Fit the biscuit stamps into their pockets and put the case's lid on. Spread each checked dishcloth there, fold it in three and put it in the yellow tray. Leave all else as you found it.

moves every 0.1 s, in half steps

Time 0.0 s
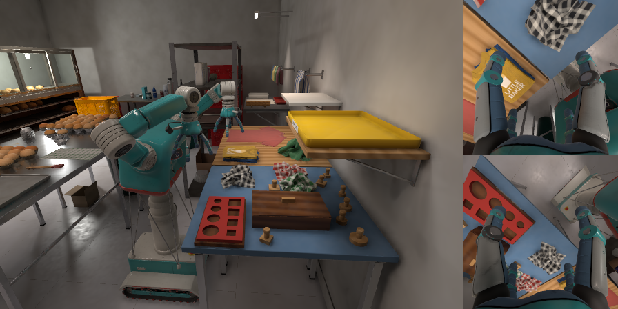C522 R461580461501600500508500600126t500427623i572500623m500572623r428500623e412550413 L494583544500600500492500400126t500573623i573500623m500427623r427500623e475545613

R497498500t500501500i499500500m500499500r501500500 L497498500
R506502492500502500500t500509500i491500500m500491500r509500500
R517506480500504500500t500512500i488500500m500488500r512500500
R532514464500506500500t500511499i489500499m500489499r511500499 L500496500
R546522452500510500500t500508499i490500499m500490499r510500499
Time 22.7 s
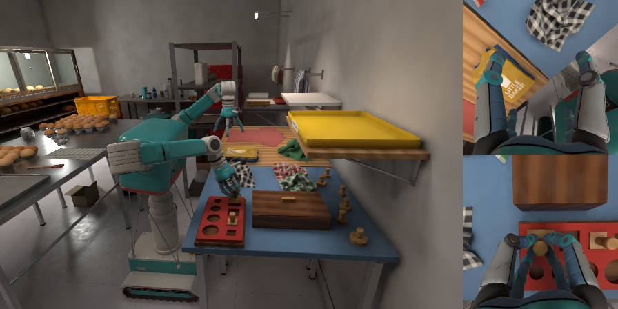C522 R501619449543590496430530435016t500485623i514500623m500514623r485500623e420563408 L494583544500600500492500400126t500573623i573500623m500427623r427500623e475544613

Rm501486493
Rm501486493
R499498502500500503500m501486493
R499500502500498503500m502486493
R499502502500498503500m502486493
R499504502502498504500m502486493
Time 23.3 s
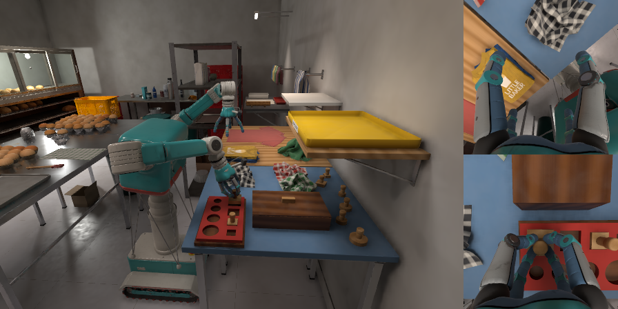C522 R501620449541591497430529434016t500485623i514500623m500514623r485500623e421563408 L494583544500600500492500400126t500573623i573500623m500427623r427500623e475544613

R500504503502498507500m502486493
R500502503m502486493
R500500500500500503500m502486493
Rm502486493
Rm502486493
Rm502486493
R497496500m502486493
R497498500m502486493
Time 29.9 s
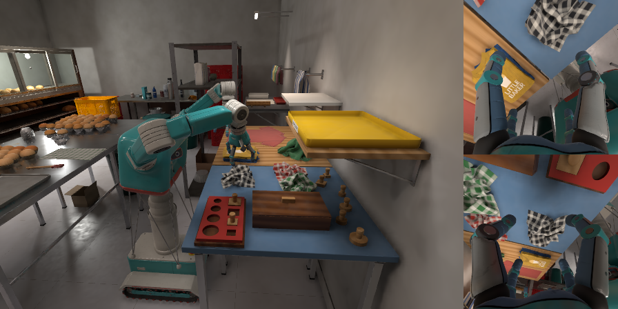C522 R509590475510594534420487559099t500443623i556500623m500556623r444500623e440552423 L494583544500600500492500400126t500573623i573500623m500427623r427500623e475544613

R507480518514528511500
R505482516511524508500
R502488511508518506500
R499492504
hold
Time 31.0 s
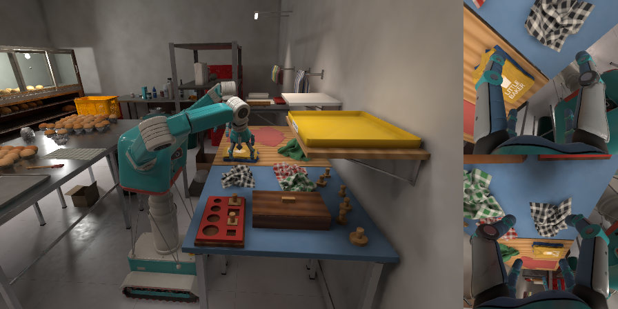C522 R510587477511591540435476572099t500443623i556500623m500556623r444500623e440551424 L494583543500600499491500400126t500573623i573500623m500427623r427500623e476545612

B500499472
R496498499 B500498465
R497498498 L498498499 B500497459
L500498497 B500496453
B500494448
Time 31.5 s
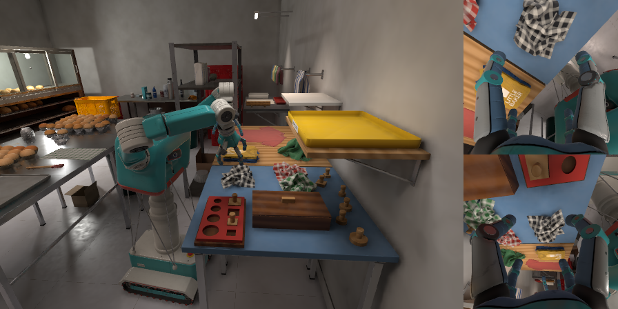C522 R498586463516591539445476580099t500443623i556500623m500556623r444500623e422551420 L492583530500600499477499403126t500573623i573500623m500427623r427500623e484545601

B500492443
B500490438
R498498499 B500488433
L498498499 B501485428
B502483426
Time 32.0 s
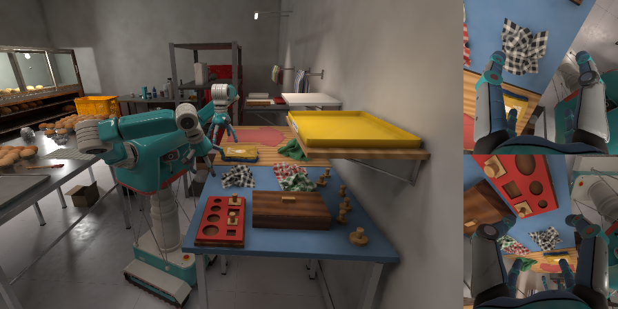C522 R475586441525591533467476591099t500443623i556500623m500556623r444500623e390551419 L485583508500600499454500411126t500573623i573500623m500427623r427500623e495545578

B502480425
R500498500 B503477423
B504475422
B505471429
B505468436
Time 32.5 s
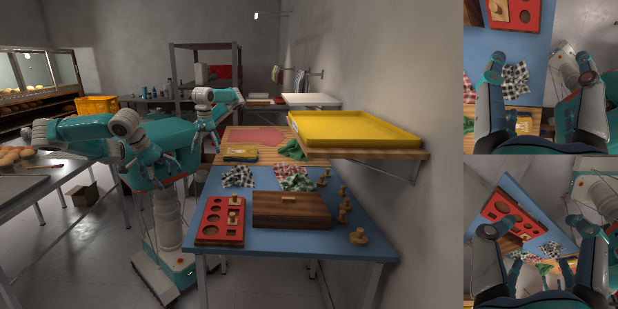C522 R440587423534591525495476597099t500443623i556500623m500556623r444500623e353551428 L470583484500600500429500429126t500573623i573500623m500427623r427500623e500545549

B507467424
R495498494501502498500 L495500494 B511466417
B509469431
R507490510 B506466448
L501494506 B503463459
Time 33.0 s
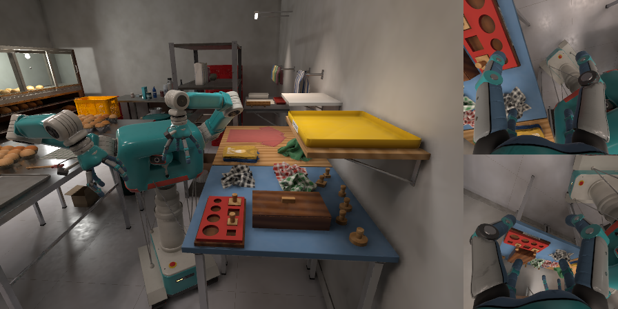C522 R400586414541591512526476593100t500443623i556500623m500556623r444500623e318551445 L448583462500600499411499455126t500573623i573500623m500427623r427500623e497545513

B501460460
B500458458
B500456463
B500454470
R501500498 B499452478
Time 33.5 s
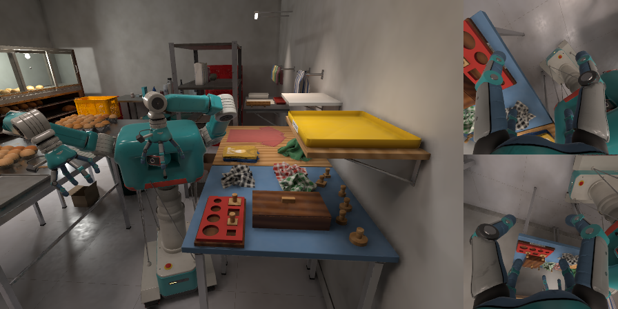C522 R375586414542591504545476586100t500443623i556500623m500556623r444500623e302551461 L432583451500600500403500474126t500573623i573500623m500427623r427500623e490545492

B499450488
B498449487
R498494503 B498448493
B497447500
B499447503
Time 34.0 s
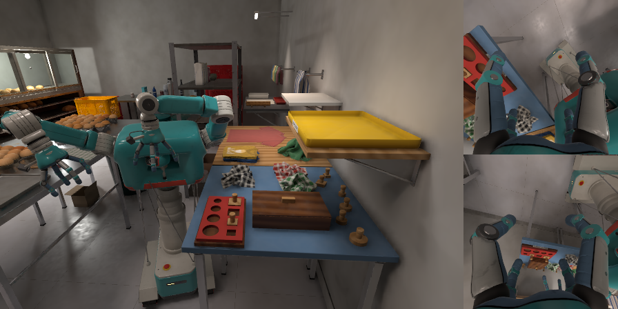C522 R370587413542591502549475583100t500443623i556500623m500556623r444500623e298551465 L428583448500600500402500479126t500573623i573500623m500427623r427500623e488545486

B508447502
L497498500 B521447512
B532447518
B541448520
R499496502500498500500 B549449522
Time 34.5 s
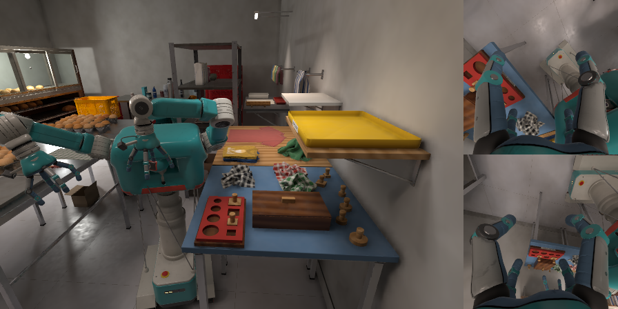C522 R368587399542591500552475582100t500443623i556500623m500556623r444500623e299551454 L427583432500600500401500483126t500573623i573500623m500427623r427500623e489545468

B555450522
L502500497 B558451522
B559452522
B558453523
R512500501 L513502500 B498500499
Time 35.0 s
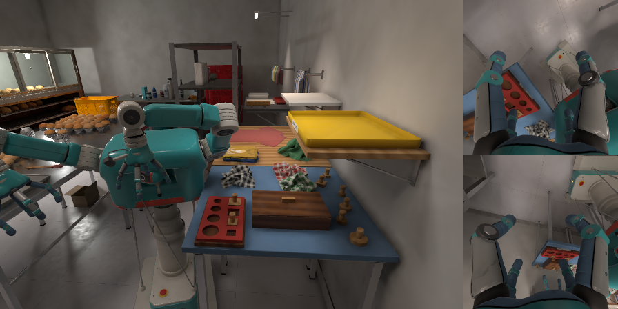C522 R377589369543590504547474584100t500443623i556500623m500556623r444500623e306551423 L435585405501600501403501478126t500573623i573500623m500427623r427500623e496544448

B500504467
R509472542 L511484541 B504506450
B506505460
R512514464 L512514461504500501500
L505526441
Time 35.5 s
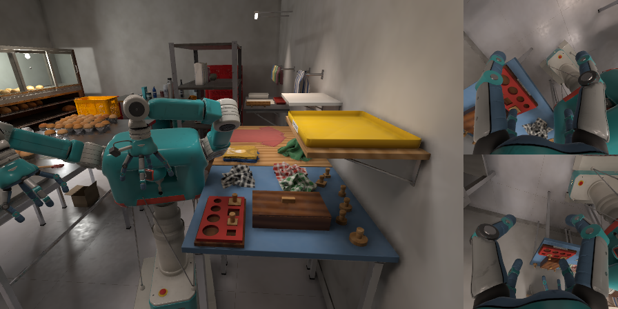C522 R372586375542591501551476583100t500443623i556500623m500556623r444500623e302551427 L431583408500600499402500481126t500573623i573500623m500427623r427500623e493544443

L508500493 B497504492
R507482518
B497503501
R504512475 L507510475 B498503501
R501500496500500500500 L501500496500500500500 B500500500
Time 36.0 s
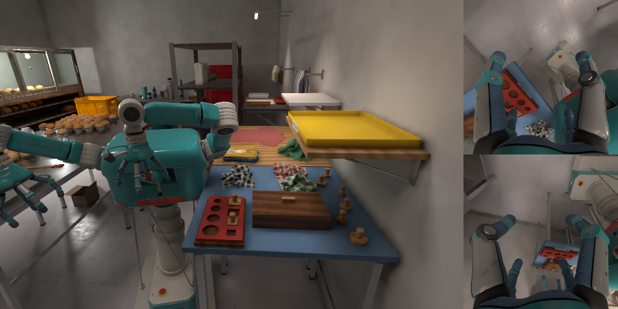C522 R371586376542591500552476582100t500443623i556500623m500556623r444500623e301551430 L430583408500600499401500483126t500573623i573500623m500427623r427500623e493544443

R502492507
hold
hold
hold
hold
hold
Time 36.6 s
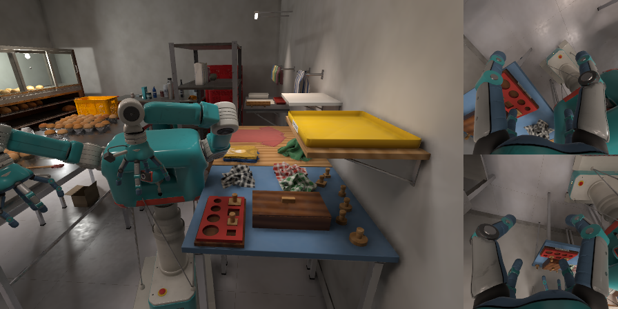C522 R371586376542591500552476582100t500443623i556500623m500556623r444500623e301551430 L430582409500600499401500483126t500573623i573500623m500427623r427500623e493544443

hold
L502498501 B496500500
L500498503 B482500500
B502500500
R495490514 L495490514
